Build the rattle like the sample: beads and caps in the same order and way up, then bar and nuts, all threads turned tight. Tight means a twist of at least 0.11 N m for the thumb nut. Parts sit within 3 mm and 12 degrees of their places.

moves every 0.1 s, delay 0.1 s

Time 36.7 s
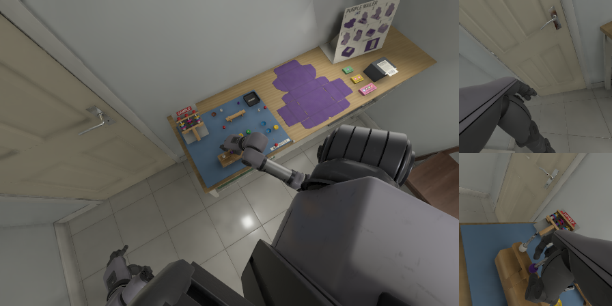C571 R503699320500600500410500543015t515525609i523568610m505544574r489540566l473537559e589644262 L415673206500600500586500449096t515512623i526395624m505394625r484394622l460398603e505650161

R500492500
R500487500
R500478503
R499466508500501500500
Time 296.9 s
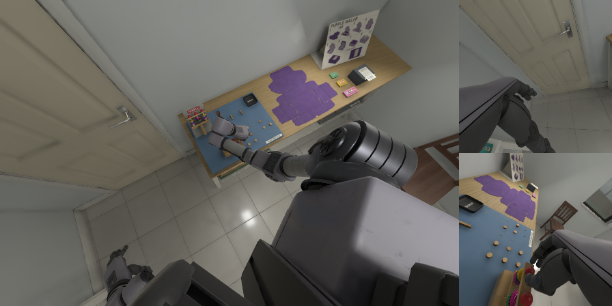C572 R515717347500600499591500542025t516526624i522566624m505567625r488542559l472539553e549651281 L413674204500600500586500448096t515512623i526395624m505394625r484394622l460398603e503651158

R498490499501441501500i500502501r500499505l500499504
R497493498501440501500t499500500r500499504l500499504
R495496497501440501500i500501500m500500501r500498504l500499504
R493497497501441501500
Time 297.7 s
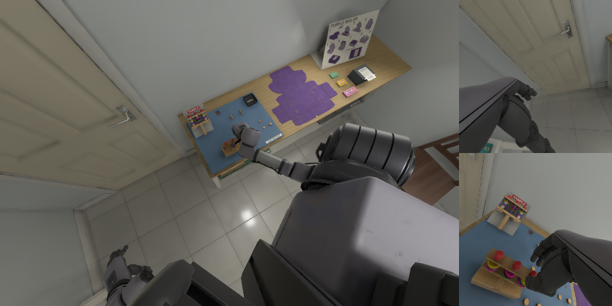C572 R511714345502600499454502589028t515526624i522568625m505568626r489540566l473538559e581648272 L413674204500600500586500448096t515512623i526395624m505394625r484394622l460398603e502651158

R490497496501445502500
R491497496500446502500
R492497497500446502500
R493496498500445501500
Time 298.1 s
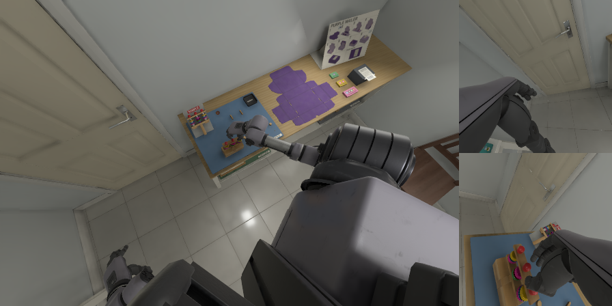C572 R507714343501600499404502529028t515526624i522568625m505568626r489540566l473538559e590642287 L413674204500600500586500448096t515512623i526395624m505394625r484394622l460398603e503651158

R495498499500443501500
R496500500500441502500
R498503500500442502500
R498507500499440501500
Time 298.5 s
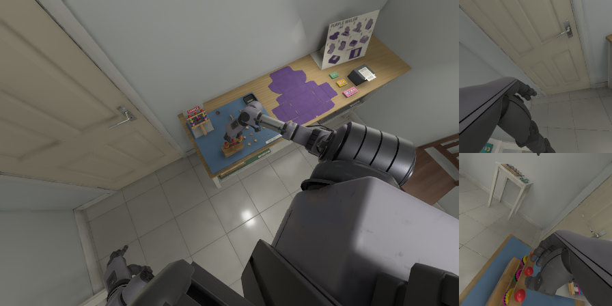C572 R506715342501600500420501440028t515526624i522568625m505568626r489540566l473538559e578640307 L413674204500600500586500448096t515512623i526395624m505394625r484394622l460398603e503651158

R498509501499441500500
R498509501500441500500
R498507500500446501500
R499504500500455500500
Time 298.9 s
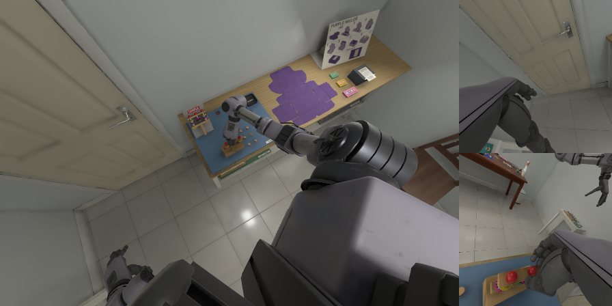C572 R506719342499600500490499400028t515526624i522568625m505568626r489540566l473538559e551642309 L413674204500600500586500448096t515512623i526395624m505394625r484394622l460398603e503651158

R499502501500465499500
R498501501501474500500
R499501500501484500500
R500501500501491500500
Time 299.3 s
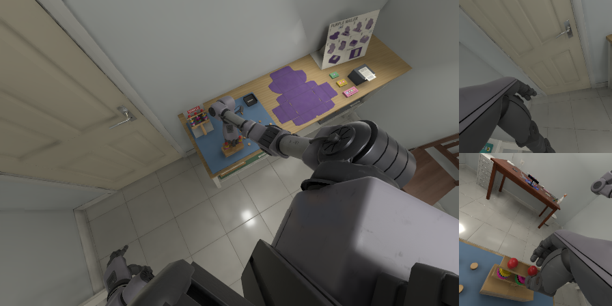C572 R506719342500600499527499404028t515526624i522568625m505568626r489540566l473538559e541642307 L413674204500600500586500448096t515512623i526395624m505394625r484394622l460398603e503651158

hold
hold
hold
R500500500500499500500m500499500
R499500500500494500500t500501500
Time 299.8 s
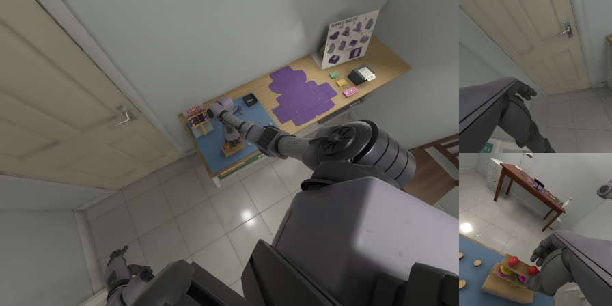C572 R506719342500600500532500405027t515526624i522568625m505568626r489540566l473538559e539642306 L413674204500600500586500448096t515512623i526395624m505394625r484394622l460398603e503651158

R499500500500488500500t500505499i500498500m500497499
R498500500500484500500t500501500i500499500m500499500
R499500500500483500500t500502500m500498500
R500500500500483500500t500499500i500499500m500501500
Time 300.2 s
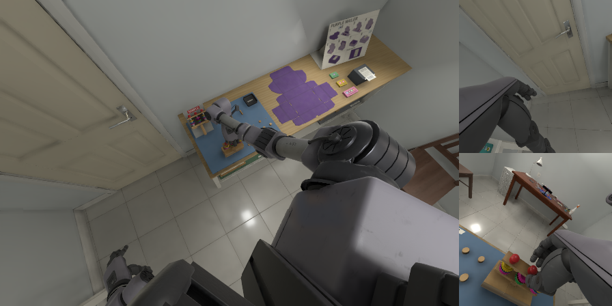C572 R505719343500600500549500413023t515528624i522567625m505566625r489540566l473538559e534642304 L413674204500600500586500448096t515512623i526395624m505394625r484394622l460398603e503651158

R500500500500486500500t500499500
R500500500500492500500m500501500
hold
hold
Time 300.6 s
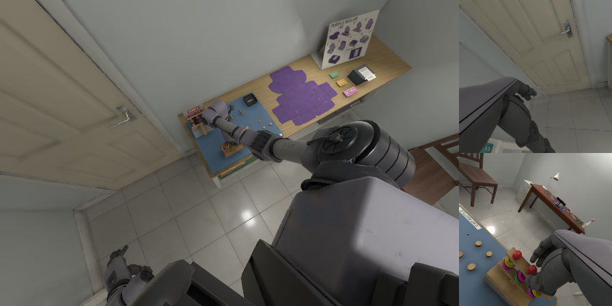C572 R505719342499600499563500422024t515527624i522566625m505567625r489540566l473538559e532642303 L413674204500600500586500448096t515512623i526395624m505394625r484394622l460398603e503651158

hold
Rt500502500i500497500m500496500
Rt500504500i500496500m500495500
Ri500496500m500495500
R500500500501502500500t500504500i500496500m500495500
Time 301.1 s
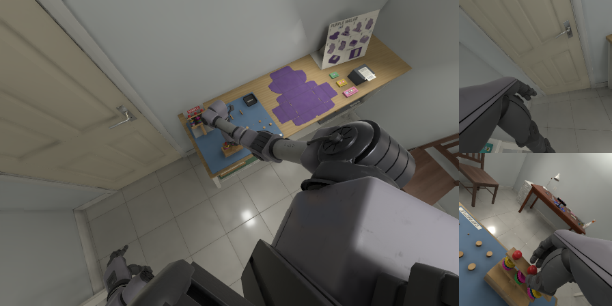C572 R505719342500600499563500422019t515530624i522563625m505563625r489540566l473538559e532642302 L413674204500600500586500448096t515512623i526395624m505394625r484394622l460398603e503651158

R500500500501508499500t500503500i500496500
R501500500500516499500t500503500
R500500501500527500500t501504499i500498499m500497499
R501500500500537501500t502516495i499493497m500492496r500501498l500500498
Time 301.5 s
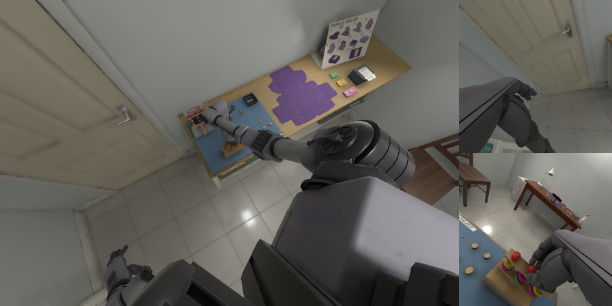C572 R505719342501600500548500413013t514532624i522560625m505560626r489540566l473538559e536642305 L413674204500600500586500448096t515512623i526395624m505394625r484394622l460398603e503651158

R501500500500546501500t503525490i499489495m500487493r500500497
R501500500500553501500t503522491i499490496m500488494l500500497
R500500499500555501500t503520492i499490497r500500497
R500499499499556501500r500500497l500500498
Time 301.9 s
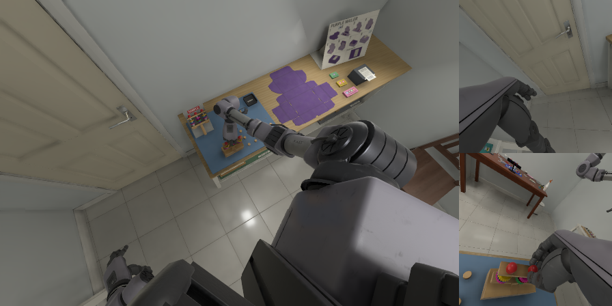C572 R505720342501600501491501400009t515534623i522559624m505559625r489540563l473538557e549642308 L413674204500600500586500448096t515512623i526395624m505394625r484394622l460398603e503651158

R500499499499555501500t503519493m500489495l500500498
R500500500500556501500t503518494i499491497r500500497l500500498
R499500499500555501500t502516494i499492497m500491496l500501498
R500500499501556501500t502515495i499493497r500501497l500501498
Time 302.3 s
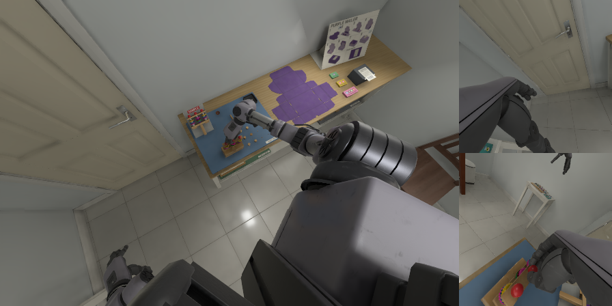C572 R505719342501600500421501439009t515534623i521559625m505559625r489540560l473538555e574641306 L413674204500600500586500448096t515512623i526395624m505394625r484394622l460398603e502651158

R500500500501555501500t502513496i500494498m500492497l500501498
R499500500501553501500r500501498l500501498
R499500500501553501500m500493497r500501499
R499500499501552500500r500501499l500501499
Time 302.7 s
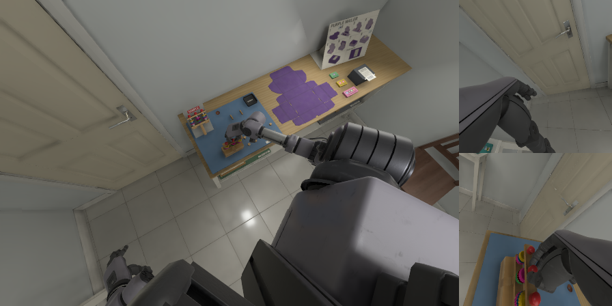C572 R505719342501600499403501524010t515534624i522559625m505558625r488541557l472540552e586644286 L413674204500600500586500448096t515512623i526395624m505394625r484394622l460398603e503651158

R499500500501552500500r500502499
R499500500502553500500
R499500500502554499500
R499500500501554499500
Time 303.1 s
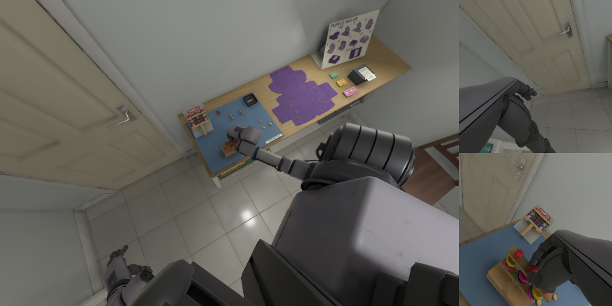C572 R505719342500600498440501580010t515534624i522559625m505558625r488543556l472540551e580649273 L413674204500600500586500448096t515512623i526395624m505394625r484394622l460398603e503651158

R499500501501556499500
R499500501501556499500
R499500501501555499500
R500500501501555498500
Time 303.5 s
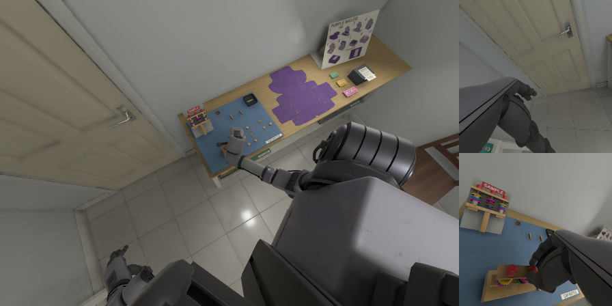C572 R505720342499600499517501599010t515533624i521559625m505558625r488543556l472540551e562652267 L413674204500600500586500448096t515512623i526395624m505394625r484394622l460398603e503651158

R500500500500557498500
R500500500500556499500
R500500500500555499500
R500499500499555499500
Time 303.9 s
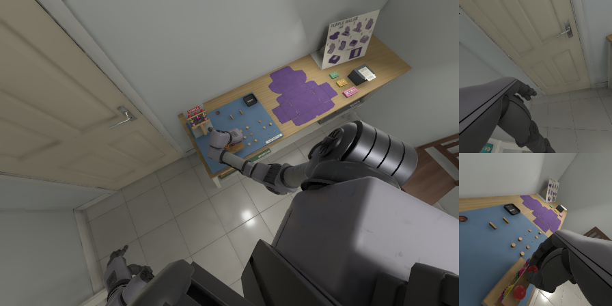C572 R505720343499600500584501555010t515533624i521559625m505558625r488543556l472540551e543651275 L413674204500600500586500448096t515512623i526395624m505394625r484394622l460398603e503651158

R500499500499551499500
R501499500499545499500
R501499500499534499500
R500499500499524499500
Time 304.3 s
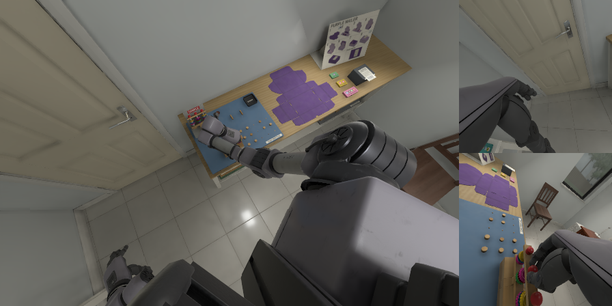C572 R505720343499600501599501484010t515533624i521559625m505558625r488543556l472540551e532647289 L413674204500600500586500448096t515512623i526395624m505394625r484394622l460398603e503651158

R500499500499514500500
R500499500499506500500
hold
hold
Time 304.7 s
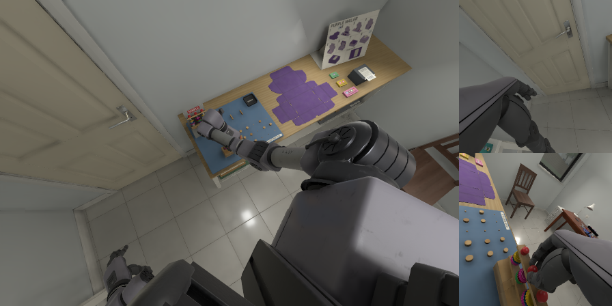C572 R505719342500600500592500461010t515533624i521559625m505558625r488543556l472540551e530645294 L413674204500600500586500448096t515512623i526395624m505394625r484394622l460398603e503651158

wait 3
R500499501
hold
hold
Rt501509497i500496499m500495498
R500499500500498500500t500503500i500499500m500499500
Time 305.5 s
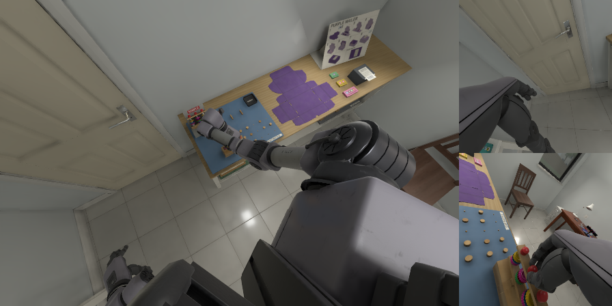C572 R505719343500600500592500461010t515533624i521559625m505558625r488543556l472540551e530645295 L413674204500600500586500448096t515512623i526395624m505394625r484394622l460398603e503651158

R500499500500494500500t500499500i500501500m500501500
R500500500500487500500
R500500500500477500500t500499499m500501499
R499500500500466501500i500501500
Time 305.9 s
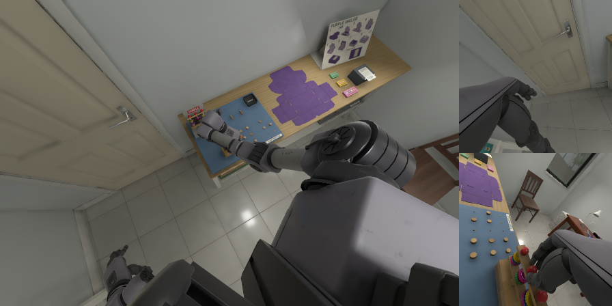C572 R505719343500600499598500480014t515531624i522560625m505560625r488543556l472540551e531646291 L413674204500600500586500448096t515512623i526395624m505394625r484394622l460398603e503651158

R499500499500456501500t500497500i500503500m500503500
R499500499501448500500t500496500i500504500m500504500
R500500499501444500500t500497500m500504500
R500500499501443500500t500499500i500503500m500504500r500498504l500499504
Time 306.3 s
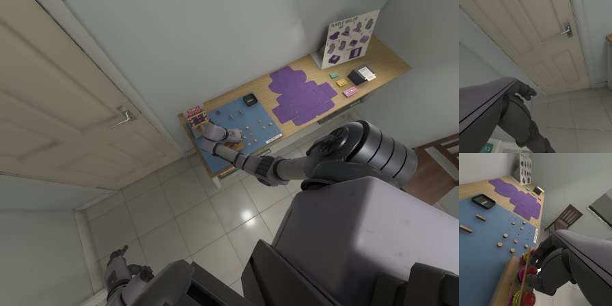C572 R504719343500600499591500540020t515528624i522563625m505563625r488543556l472540551e537650281 L413674204500600500586500448096t515512623i526395624m505394625r484394622l460398603e503651158

R500500499501444500500r500499505l501498505
R499500499500443501500t500500501i500502500r500499505l501498506
R500500499500443501500r500499506l500499504
R501500499500444501500l500499503
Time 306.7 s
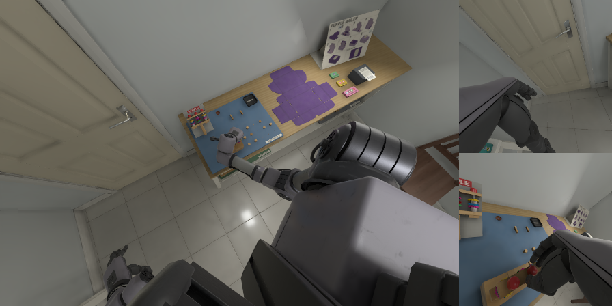C572 R505719342501600499531501595023t515528624i522566625m505567625r488542561l473538557e555652268 L413674204500600500586500448096t515512623i526395624m505394625r484394622l460398603e503651158

R501500499500444502500r500499504
R501499500500444502500l500500501
R500499500500447502500l500500501
R500499500500447501500
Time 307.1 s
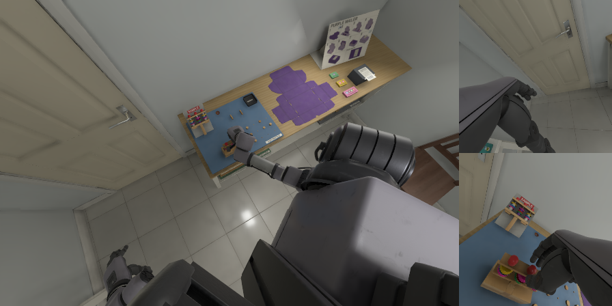C572 R505719342501600500443501582024t515528625i522566625m505567625r489540566l473538559e578649271 L413674204500600500586500448096t515512623i526395624m505394625r484394622l460398603e502651158

R501500500499449501500t500499500
R500500501499448501500
R500499501499449501500
R500499500498448501500
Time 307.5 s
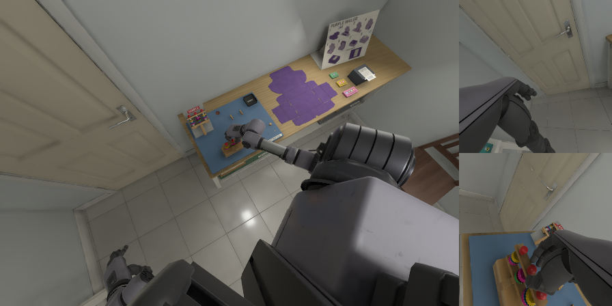C572 R505719342501600502402501519025t515527625i522566625m505567625r489540566l473537560e587643289 L413674204500600500586500448096t515512623i526395624m505394625r484394622l460398603e503651158

R500499500498447500500
R499499501498444500500
R499499501498443501500
R499499501498443501500
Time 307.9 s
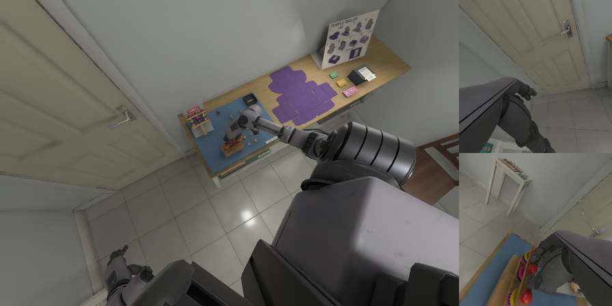C572 R505719342501600502413502451025t515527625i522566625m505567625r489540566l473537560e581641302 L413674204500600500586500448096t515512623i526395624m505394625r484394622l460398603e503651158

R500499500498444499500
R499500499498444499500
R499499500498443499500
R499499501499443499500
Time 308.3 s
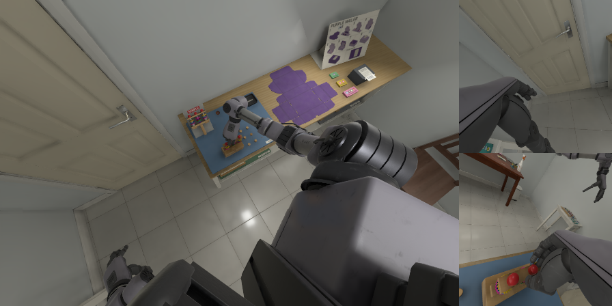C572 R505720342499600501477501403025t515527625i522566625m505566625r489540566l473537560e558642309 L413674204500600500586500448096t515512623i526395624m505394625r484394622l460398603e503651158

R499499500499448498500
R498499499500456498500
R499499499500465499500
R499499499500476499500
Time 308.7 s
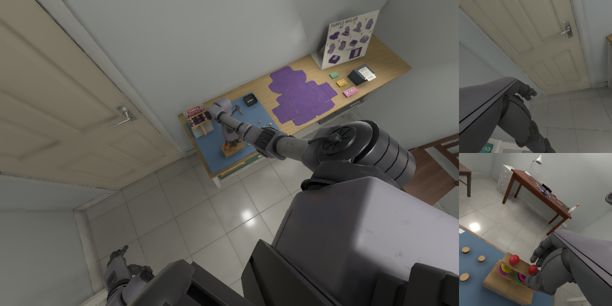C572 R505719343499600500547500412025t515527625i522566625m505567625r489540566l473537560e537642305 L413674204500600500586500448096t515512623i526395624m505394625r484394622l460398603e503651158

R500499500500485499500
R500500500500493499500
R500500500
hold
